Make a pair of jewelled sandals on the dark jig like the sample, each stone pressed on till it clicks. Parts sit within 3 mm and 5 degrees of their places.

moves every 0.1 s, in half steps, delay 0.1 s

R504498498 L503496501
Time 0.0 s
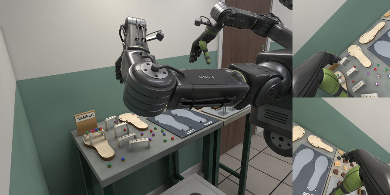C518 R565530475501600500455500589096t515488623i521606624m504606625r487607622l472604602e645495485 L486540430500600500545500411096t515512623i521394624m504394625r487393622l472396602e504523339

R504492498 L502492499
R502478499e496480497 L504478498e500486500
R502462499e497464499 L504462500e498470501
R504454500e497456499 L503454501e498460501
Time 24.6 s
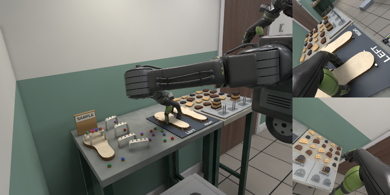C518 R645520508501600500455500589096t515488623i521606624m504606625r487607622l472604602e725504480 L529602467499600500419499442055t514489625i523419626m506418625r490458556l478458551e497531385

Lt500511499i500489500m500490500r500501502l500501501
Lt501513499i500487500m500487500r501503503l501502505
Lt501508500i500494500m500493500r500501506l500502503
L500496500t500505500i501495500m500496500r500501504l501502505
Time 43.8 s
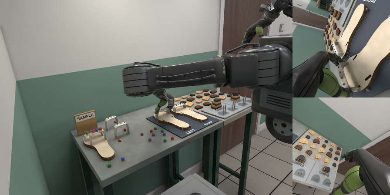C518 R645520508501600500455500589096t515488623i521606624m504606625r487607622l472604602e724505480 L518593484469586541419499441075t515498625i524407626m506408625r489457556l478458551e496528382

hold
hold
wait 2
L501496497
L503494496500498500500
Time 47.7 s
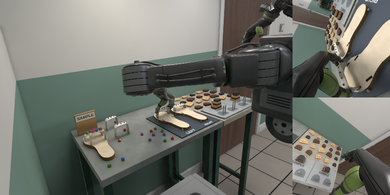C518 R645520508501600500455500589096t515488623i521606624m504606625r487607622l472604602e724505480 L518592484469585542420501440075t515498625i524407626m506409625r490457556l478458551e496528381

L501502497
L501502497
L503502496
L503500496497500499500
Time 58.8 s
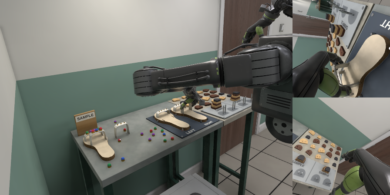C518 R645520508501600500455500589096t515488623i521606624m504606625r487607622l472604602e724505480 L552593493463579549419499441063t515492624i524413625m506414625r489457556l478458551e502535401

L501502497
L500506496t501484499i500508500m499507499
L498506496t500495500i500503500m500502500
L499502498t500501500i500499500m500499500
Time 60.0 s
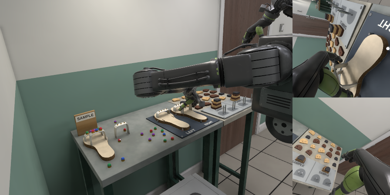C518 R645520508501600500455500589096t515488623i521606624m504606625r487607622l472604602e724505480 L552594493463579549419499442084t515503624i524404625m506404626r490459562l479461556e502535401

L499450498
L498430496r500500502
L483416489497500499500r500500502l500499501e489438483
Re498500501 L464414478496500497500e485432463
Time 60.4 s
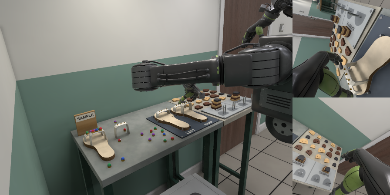C518 R645520508501600500455500589096t515488623i521606624m504606625r487607622l472604602e724505480 L551580492463579549419499442084t515503624i524404625m506404626r490459565l479462558e500526399

L438440465495500496500l500499501
L416474452493500495500r500501501
L403496445493500495500
L403506445493500495500
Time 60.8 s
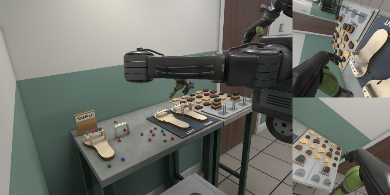C518 R645520507501600500455500589096t515488623i521606624m504606625r487607622l472604602e724505480 L534572483466582545419499442084t515503624i524404625m506404626r490460566l478461559e496519382

L405512444493500495500
L404512447493500495500
L406512446493502495500
L407512448493502495500
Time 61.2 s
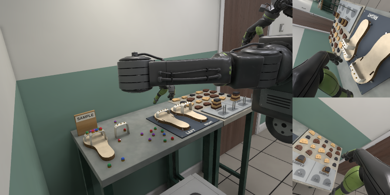C518 R645520507501600500455500589096t515488623i521606624m504606625r487607622l472604602e724505480 L513575471470586541419500442084t515503624i524404625m506404626r490460566l478461559e496522366

L404512447491500496500
L406512446491500496500e505502466
L406512446493500495500e504500473
L404512447493500495500e502502483
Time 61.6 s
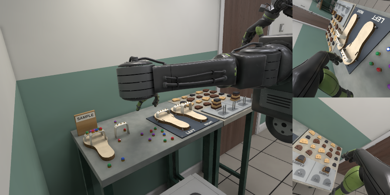C518 R645520507501600500455500589096t515488623i521606624m504606625r487607622l472604602e724505480 L491578458474590536419500442084t515503624i524404625m506404626r490460566l478461559e497523358

L406512446493502495500e501504493
L409512448494500497500e499502503
L422514455494500497500
L438518465494500497500
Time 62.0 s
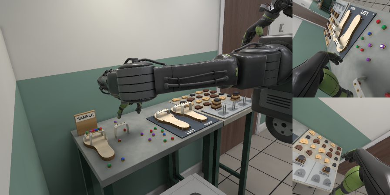C518 R645519507501600500455500589096t515488623i521606624m504606625r487607622l472604602e724505480 L472582447478592532418500442084t515503624i524404625m506404626r490460566l478461559e497524357

L464518478
L486518491498500501500
L499510498
L502502499
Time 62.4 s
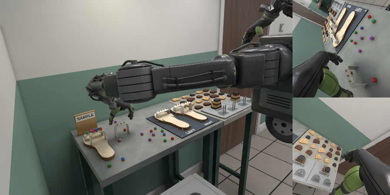C518 R645520507501600500455500589096t515488623i521606624m504606625r487607622l472604602e724505480 L466586444479593530418500442084t515503624i524404625m506404626r490460566l478461559e497525359

hold
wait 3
L504496500
hold
hold
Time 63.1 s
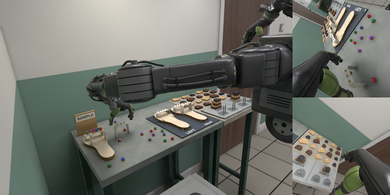C518 R645520507501600500455500589096t515488623i521606624m504606625r487607622l472604602e724505480 L467586444478593530418500442084t515503624i524404625m506404626r490460566l478461559e497525359

hold
L502506499
L499518498
L499532498499500503500
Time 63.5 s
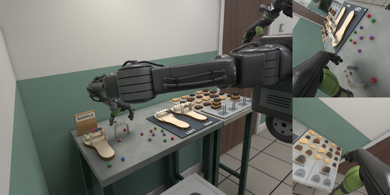C518 R645520507501600500455500589096t515488623i521606624m504606625r487607622l472604602e724505480 L466588444478593530418500442084t515503624i524404625m506404626r490460566l478461559e497525360

L499540498
L502534499
L502522499t500495500i500505500m500504500
L502512499
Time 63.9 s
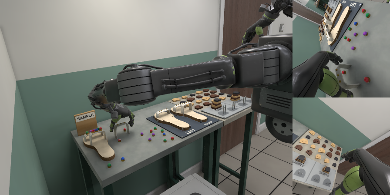C518 R645520507501600500455500589096t515488623i521606624m504606625r487607622l472604602e724505480 L466596444477593530418498442082t515502624i524405625m506404626r490460566l478461559e496528361

Li500505500m500505500
Lt500496500i500505500m500505500
Lt500496500i500505500m500505500
Lt500496500i500505500m500505500
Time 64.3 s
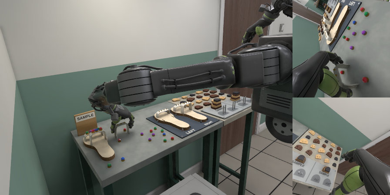C518 R645520507501600500455500589096t515488623i521606624m504606625r487607622l472604602e724505480 L466597444477593530418498442070t515496624i524412625m506411626r490460566l478461559e496528362

Lt500496500i500505500m500505500
Lt500501500i499500500m500505500
Lt500501500i500499500m500505500
Lt500493500i500503500m500502499r500500499
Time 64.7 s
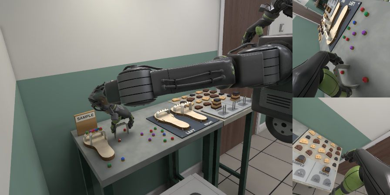C518 R645520507501600500455500589096t515488623i521606624m504606625r487607622l472604602e724505480 L466597444477593530418498442067t515497624i523413625m506416626r490460566l478461559e496528362

Lt501483500i500507500m500504499r500500497l501500498
L504488498t501477499i499510500m500507499
L507476501t501480499m500509499r500500497l501499497
L529470512503500501500i499511499m500510498r500500497
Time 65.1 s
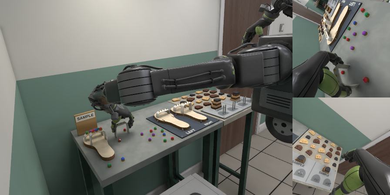C518 R645520507501600500455500589096t515488623i521606624m504606625r487607622l472604602e724505480 L466595444477593530418499442063t515493625i523414626m506415625r490460563l479460557e497527361

L556472525504500503500l501500498
L580478535505500504500r500500497l500500498
L594484541506500503500e501490488
L601488546506500503500t501480498m500509499r500499497l500500498e499490498
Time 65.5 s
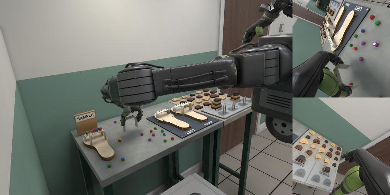C518 R645520507501600500455500589096t515488623i521606624m504606625r487607622l472604602e724505480 L482590452475591533418498442063t515494625i523415625m506416625r490460560l479460555e497525357

L601490546507498505500e498494508
L603490545507498505500r500499497l500499498e497496515
L603488545506500503500e494494528
L601488546506500503500
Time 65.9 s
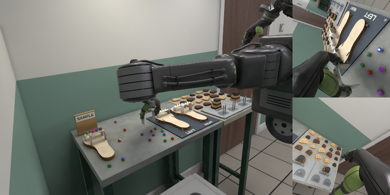C518 R645520507501600500455500589096t515488623i521606624m504606625r487607622l472604602e724505480 L504588463471588537419498441063t515493624i523415625m506415625r490459557l478459552e496524361

L598490543506500503500r500499499l500499498
L585494536506500503500
L568500530505500502500
L541510517t500480499r500498499
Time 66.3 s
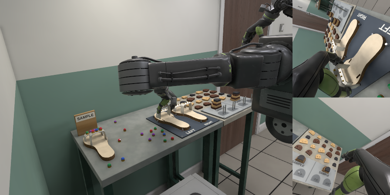C518 R645520508501600500455500589096t515488623i521606624m504606625r487607622l472604602e724505480 L522587472469586541419499441063t515493624i523415625m506415625r490458556l478458551e495523371

L519518506
L504512500
hold
hold
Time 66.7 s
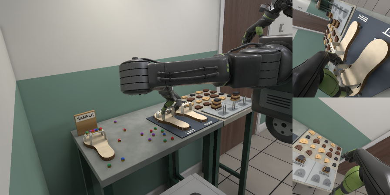C518 R645520507501600500455500589096t515488623i521606624m504606625r487607622l472604602e724505480 L525590473469586541419499441063t514494625i523415625m506415625r490457555l478458550e495524373

L501498497
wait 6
L499498498
hold
hold
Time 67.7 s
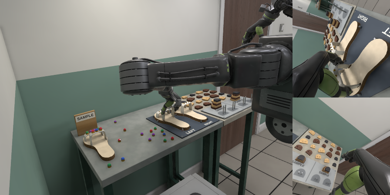C518 R645520508501600500455500589096t515488623i521606624m504606625r487607622l472604602e724505480 L525590473469586541419499441063t514494625i523415625m506415625r490457555l478458550e495524373

Lt502480499
hold
L501498497501498502500
L502500499
L504502500501496502500
L504502498e499496503
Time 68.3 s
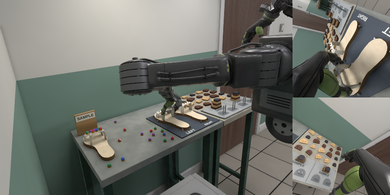C518 R645520507501600500455500589096t515488623i521606624m504606625r487607622l472604602e724505480 L525590473468586541420498440063t515494625i523415625m506416625r490457555l478458550e495525373

L501502497
L502502499
L503504496
hold
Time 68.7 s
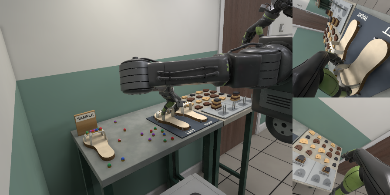C518 R645520508501600500455500589096t515488623i521606624m504606625r487607622l472604602e724505480 L525592473467585541420498440063t515494625i523415625m506416625r490457555l478458550e495524374

L501500497499500498500
L498500501489500492500
L494500506482500487500
L495500507483500489500
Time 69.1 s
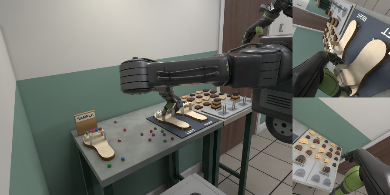C518 R645520507501600500455500589096t515488623i521606624m504606625r487607622l472604602e724505480 L525592473471589536420498440063t515494625i523415625m506416625r490457555l478458550e496524376

L497502506489500492500
L498500501495500496500
hold
hold
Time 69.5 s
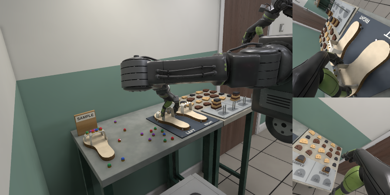C518 R645520508501600500455500589096t515488623i521606624m504606625r487607622l472604602e724505480 L524593474476592530420498440063t515494625i523415625m506416625r490457555l478458550e496524379

hold
L501502502
L501506502t501485499i500507500m500507499
Lt500495500i500502500m500502500
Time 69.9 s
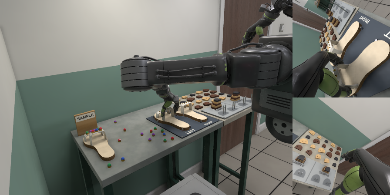C518 R645520507501600500455500589096t515488623i521606624m504606625r487607622l472604602e724505480 L524594474476592530420498440063t515494625i524415625m506416625r490457555l478458550e496524379

L500502500t500501500i500499500m500499500
Lt500503500i500497500m500497500
Lt500505500i500495500m500495500
Lt500509500i500489500m500489500r500502504l501502504
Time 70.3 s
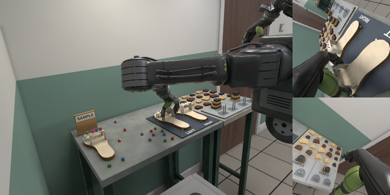C518 R645520507501600500455500589096t515488623i521606624m504606625r487607622l472604602e724505480 L524594474476592530420498440068t515496624i524413625m506413625r490457555l478458550e496524379

Lt500506500i500492500m500491500l500501503
Lr500502507l501502506
L501496497t500499500m500499500l500501503
L501488497r500500502l501502503
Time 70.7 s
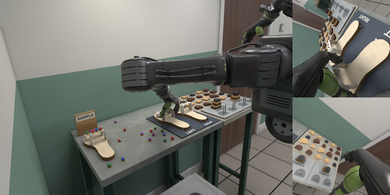C518 R645520507501600500455500589096t515488623i521606624m504606625r487607622l472604602e724505480 L524594474476592530420498440084t515503624i524404625m506404625r490459561l478460555e496524379

L501474497499498498500r500500502l501501503
L496456493498492496500r500500502
L489444488498486492500t500495500i500507500m500506500r500501503l500499502e499478478
L483452482495480487500t500489500i500513500m500512500
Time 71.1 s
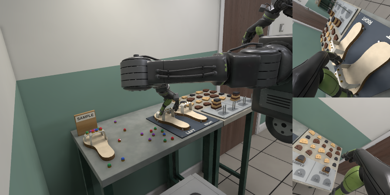C518 R645520508501600500455500589096t515488623i521606624m504606625r487607622l472604602e724505480 L523588473476593528423499436083t515502625i524404625m506404625r490459564l479462559e496521376

L477468478496474484500t500489500i500512500m500512500
L476480476496470484500t500489500i500512500m500512500
L474482477493470483500t500490500i500512500m500512500
L476488476492470484500t500490500i500512500m500512500
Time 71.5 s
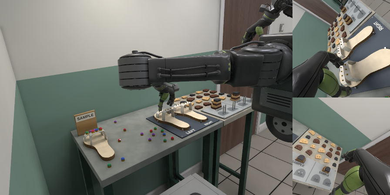C518 R645520507501600500455500589096t515488623i521606624m504606625r487607622l472604602e725504480 L519581469483596521437506422055t515489625i524420625m506419626r490460566l479461559e496520369

L474492477493468486500t500491500i500512500m500512500
L476494476493468486500t500491500i500512500m500512500
L475494475491468487500t500490500i500505500m500506500
L475496475491468487500t500489500i500505500m500505500
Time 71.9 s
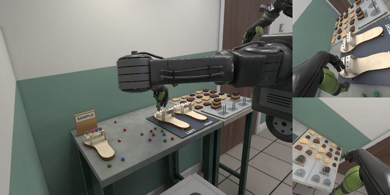C518 R645520507501600500455500589096t515488623i521606624m504606625r487607622l472604602e725504480 L513580463491599512459507409028t515478625i524435626m506434626r490460566l479461559e496520363

L476500476492470489500t500496499i499503499m500503499
L477516478491472491500t500496500i500502500m500502500
L481532481491474491500t500495499i500503500m500503499
L483540484492478493500t501488497i499505499m500505498r500499498l500500498
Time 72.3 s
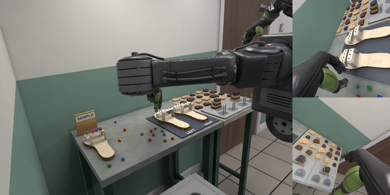C518 R645520507501600500455500589096t515488623i521606624m504606625r487607622l472604602e725504480 L508583458498600503481503402018t515470624i524438625m506437625r490460566l479461559e497521359

L486540487493484495500t500499500i500499500m500499500r500500501l500500501
L493542490496490497500t500503501i500498500m500498501r500500501
L497540495499494498500l500500501
L499534498
